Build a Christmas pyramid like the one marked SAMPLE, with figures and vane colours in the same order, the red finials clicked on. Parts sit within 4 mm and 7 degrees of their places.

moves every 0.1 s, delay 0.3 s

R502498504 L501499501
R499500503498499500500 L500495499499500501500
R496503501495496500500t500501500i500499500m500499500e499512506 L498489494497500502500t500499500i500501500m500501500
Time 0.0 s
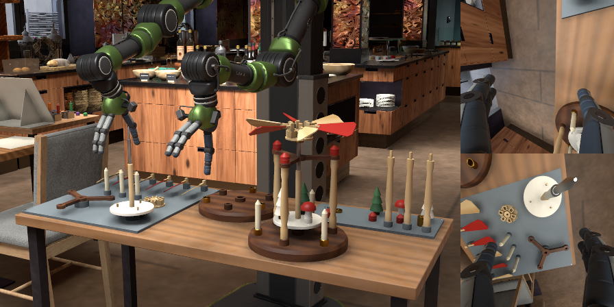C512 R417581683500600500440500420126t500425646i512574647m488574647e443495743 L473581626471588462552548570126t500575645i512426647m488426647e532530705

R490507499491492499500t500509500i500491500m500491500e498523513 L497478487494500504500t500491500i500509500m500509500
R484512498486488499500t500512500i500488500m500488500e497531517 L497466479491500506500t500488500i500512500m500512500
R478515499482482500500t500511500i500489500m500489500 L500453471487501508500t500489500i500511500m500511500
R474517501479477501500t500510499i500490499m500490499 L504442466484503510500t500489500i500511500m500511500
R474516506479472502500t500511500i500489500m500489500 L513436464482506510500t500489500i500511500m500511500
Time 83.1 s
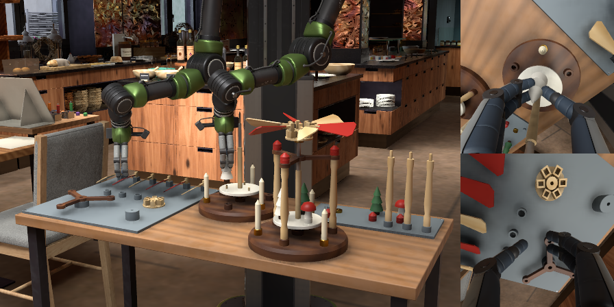C512 R415607711500600493506493400029t500476646i512522647m488522646e479533754 L494598693504600491489509599009t500514644i512488646m488487646e560521733

L502503502498500503500
L502503502498500502500
L501503502
L501505502
L501506501
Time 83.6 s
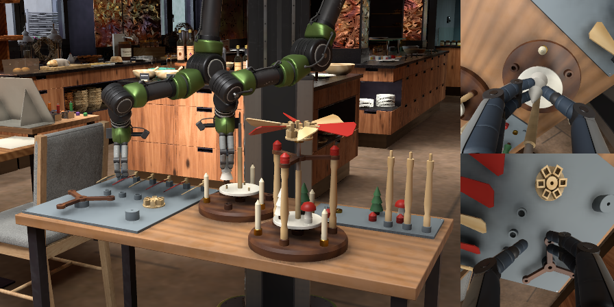C512 R415607711500600493506493400029t500476646i512522647m488522646e479533754 L494598693501599490489510599009t500514644i512488646m488487646e562522734

L501507501
L501506501
L501507501
L501505501
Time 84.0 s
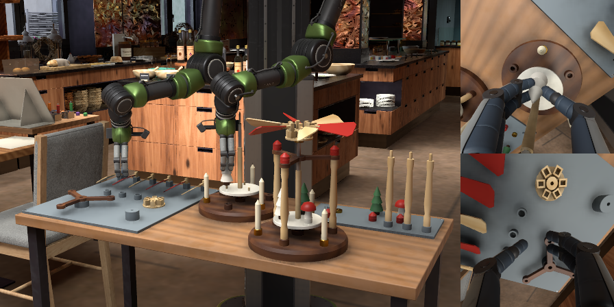C512 R415607711500600493506493400029t500476646i512522647m488522646e479533754 L494600693501599489489511599009t500514644i512488646m488487646e561522734

L501503501
hold
hold
hold
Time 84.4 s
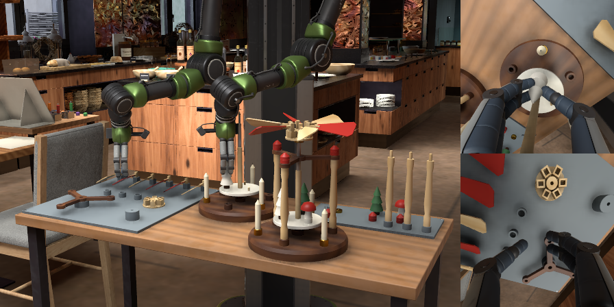C512 R415607711500600493506493400029t500476646i512522647m488522646e479533754 L494602693501599489489511599009t500514644i512488646m488487646e561522734

R497499507 Lt500494498i500505498m500506497
R493500514 L501499501t500501500i500501500m500501500
R486500524500501500500 L501498501t500502500i500498500m500498500
R482500530 L501496501t500503500i500497500m500497500
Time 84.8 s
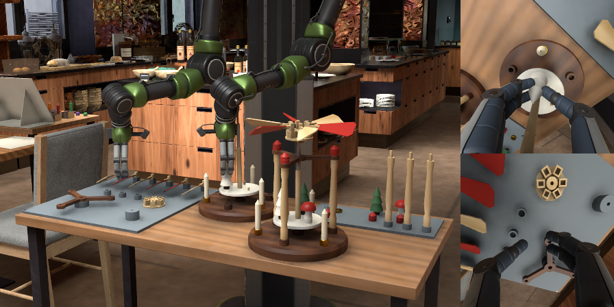C512 R415607711500600493506493400029t500476646i512522647m488522646e479533754 L494603693501599489489511599009t500514644i512488646m488487646e561522734

R482499530500501500500 L501490501t500503500i500496500m500496500
R486499525500501500500 L501481500t500508500i500490500m500491500
R492499516 L501466498499499501500t500508501
L500454493498497502500
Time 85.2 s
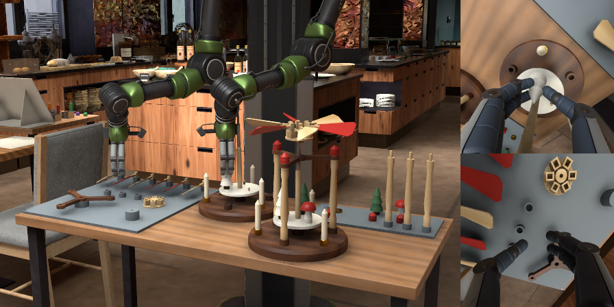C512 R411608717500600493505493400029t500476646i512522647m488522646e479533755 L494602693501599489489511599013t500516644i512486646m488485646e561522734

L497445479494492504500
L497443463490488506500
L509450451485489509500
L527461446480494511500
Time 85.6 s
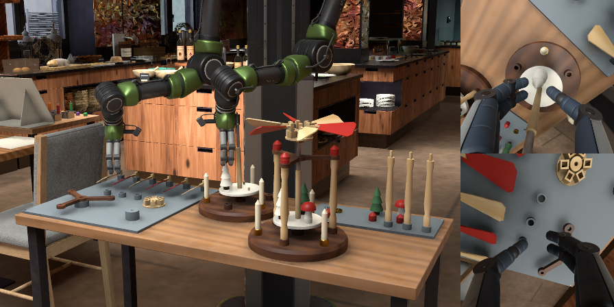C512 R407608723500600493505493400029t500476646i512522647m488522646e479534756 L494591691500599487487513598030t500524645i512477646m488477646e564523735

L549478454477505509500
R501498501 L564492466476515506500
L572503481478523501500
L572509491480527497500
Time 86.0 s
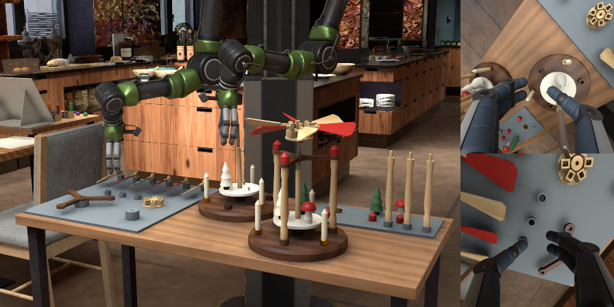C512 R407608723500600493505493400029t500476646i512522647m488522646e479534756 L496576677493596473475524594031t500525645i512476646m488476646e567525735

L569512500484529494500
L566515506487529491500
L564517509490529489500
L564519509492529487500
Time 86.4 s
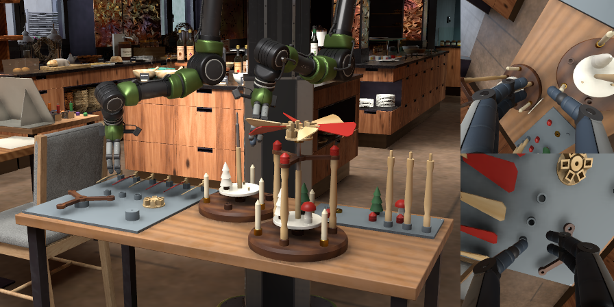C512 R407607723500600493505493400029t500476646i512522647m488522646e479534756 L517575667480586453493547588031t500525645i512476646m488476646e583531745

L564521508495529486500
L565523505498528485500
L567524503501527483500
L569526501503527482500
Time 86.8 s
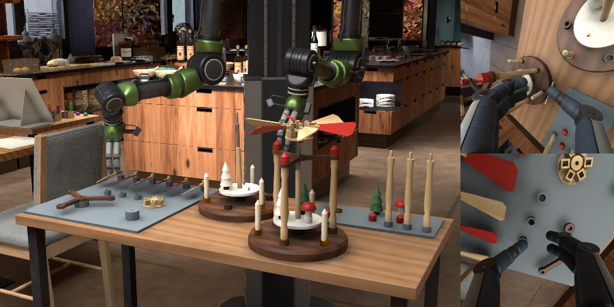C512 R407608723500600493505493400029t500476646i512522647m488522646e478533756 L541581669472582450531557576031t500525645i512476646m488476646e595534759

L571527502506527481500
L573528504509526481500
L575526507512526481500
L574525509515526482500
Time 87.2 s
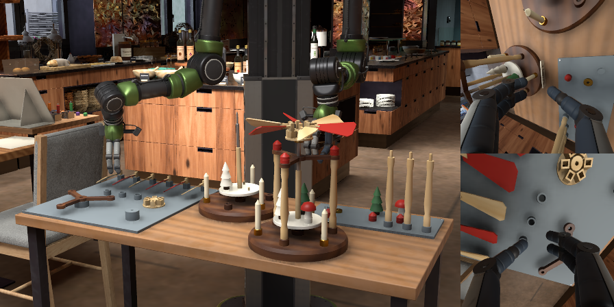C512 R407607723500600493505493400029t500476646i512522647m488522646e478533756 L560588670472586458559550563031t500525645i512476646m488476646e597534762

L569524510516524483500
L560524509515520485500
L543523506511515489500
L527522504508509493500
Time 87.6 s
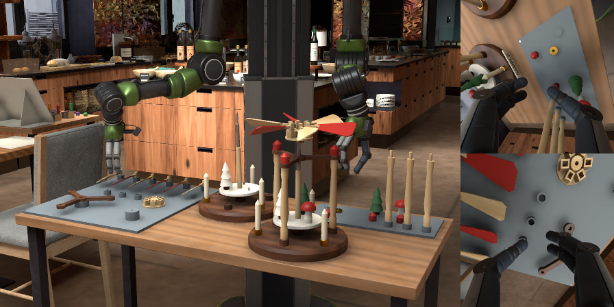C512 R407607723500600493505493400029t500476646i512522647m488522646e478533756 L585597671480595476584529545031t500525645i512476646m488476646e597534761

L513515503
hold
L502502501500501499500
hold
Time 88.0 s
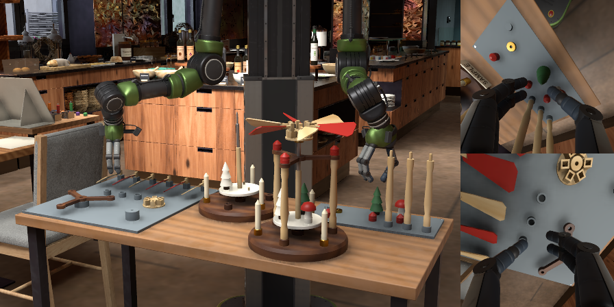C512 R407607723500600493505493400029t500476646i512522647m488522646e478533756 L601605674490599494594512531031t500525645i512476646m488476646e596534757

L500500501
hold
hold
hold
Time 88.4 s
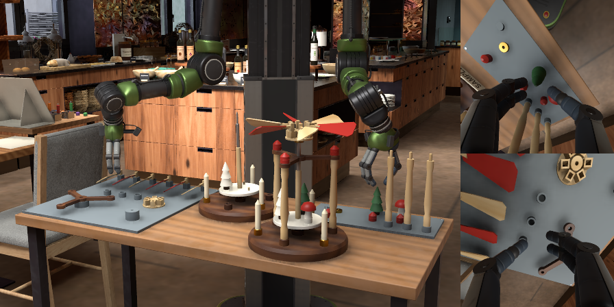C512 R407607723500600493505493400029t500476646i512522647m488522646e478533756 L602607674492600495595509529031t500525645i512476646m488476646e596534756

hold
hold
R501499501
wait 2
L501507501
L501514500
L501520500
L500522501499499500500
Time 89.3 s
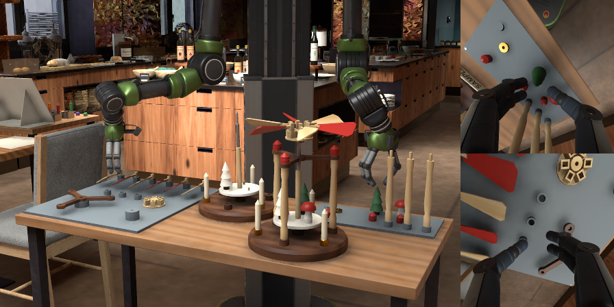C512 R407607723500600493505493400029t500476646i512522647m488522646e479534756 L602608674492600495595509529031t500525645i512476646m488476646e596534756

L500521501
L500518501
R501499501 L500511501
hold
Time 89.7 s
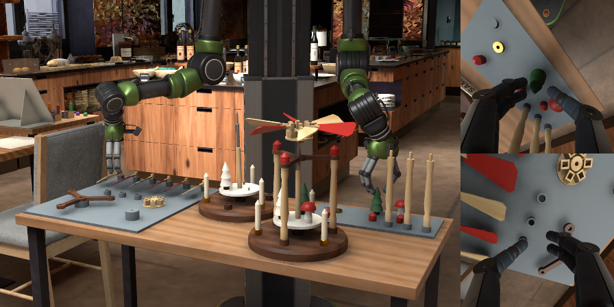C512 R407607723500600493505493400029t500476646i512522647m488522646e479534756 L602614674492600495595509530031t500525645i512476646m488476646e596534755

hold
L501500501t500497500i500503500m500503500
L501500501t500489500i500511500m500511500
Lt500489500m500511500
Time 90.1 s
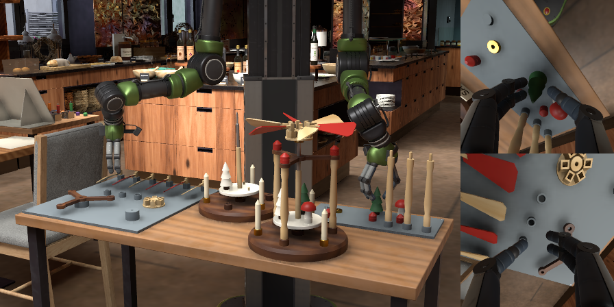C512 R407607723500600493505493400029t500476646i512522647m488522646e479534756 L602617674492599494595510530031t500525645i512476646m488476646e596534754

Lt500498500i500501500m500501500
Lt500496498i500503499m500504499
Lt500490496i500507497m500507497
Lt500484494i500513496m500513496
hold
